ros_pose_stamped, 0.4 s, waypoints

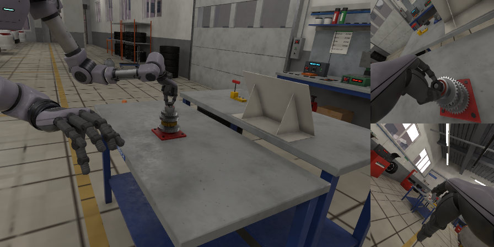R 536 -239 259, 66 -27 -70, 68 -19 71, 96, tips 15 -12 123, 26 105 124, 5 106 125, -16 106 122, -40 102 103. L 475 520 174, -1 1 -100, -39 -92 0, 16, tips 15 -23 125, 22 -62 126, 5 -45 63, -12 -43 56, -28 -40 51. Base. Camera 767 -606 484, -17 92 -34, 98 20 7
right_pose: {position: {x: 0.5364, y: -0.2388, z: 0.2587}, orientation: {x: 0.746, y: 0.543, z: 0.200, w: 0.328}}
right_gripper: {position: 0.0960}
right_thumb: {thumb_x: 0.0150, thumb_y: -0.0120, thumb_z: 0.1231}
right_index: {index_x: 0.0259, index_y: 0.1054, index_z: 0.1244}
right_middle: {middle_x: 0.0050, middle_y: 0.1062, middle_z: 0.1253}
right_ring: {ring_x: -0.0161, ring_y: 0.1062, ring_z: 0.1217}
right_little: {little_x: -0.0397, little_y: 0.1020, little_z: 0.1032}
left_pose: {position: {x: 0.4750, y: 0.5197, z: 0.1738}, orientation: {x: -0.980, y: 0.198, z: 0.004, w: 0.003}}
left_gripper: {position: 0.0158}
left_thumb: {thumb_x: 0.0153, thumb_y: -0.0229, thumb_z: 0.1246}
left_index: {index_x: 0.0218, index_y: -0.0622, index_z: 0.1257}
left_middle: {middle_x: 0.0050, middle_y: -0.0454, middle_z: 0.0628}
left_ring: {ring_x: -0.0118, ring_y: -0.0427, ring_z: 0.0557}
left_little: {little_x: -0.0278, little_y: -0.0404, little_z: 0.0505}
base: {forward: 0.0000, left: 0.0000, turn_left: 0.000}

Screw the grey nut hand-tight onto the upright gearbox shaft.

right_pose: {position: {x: 0.5366, y: -0.2388, z: 0.2588}, orientation: {x: 0.746, y: 0.543, z: 0.200, w: 0.329}}
left_pose: {position: {x: 0.4787, y: 0.5199, z: 0.1736}, orientation: {x: -0.841, y: 0.542, z: 0.005, w: -0.002}}
left_gripper: {position: 0.0006}
left_thumb: {thumb_x: 0.0179, thumb_y: -0.0385, thumb_z: 0.1214}
left_index: {index_x: 0.0208, index_y: -0.0471, index_z: 0.1205}
left_middle: {middle_x: 0.0050, middle_y: -0.0446, middle_z: 0.0635}
left_ring: {ring_x: -0.0116, ring_y: -0.0419, ring_z: 0.0565}
left_little: {little_x: -0.0274, little_y: -0.0397, little_z: 0.0511}
base: {forward: 0.0001, left: -0.0001, turn_left: 0.000}
